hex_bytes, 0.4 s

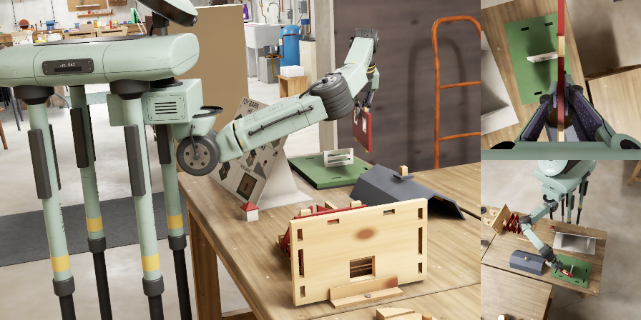R 358 397 1941, -2 95 32, 100 1 2, 8. Base. Camera 614, -2 26 97, 100 7 0

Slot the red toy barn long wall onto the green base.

B90819A4C8A280061CFF7800800800
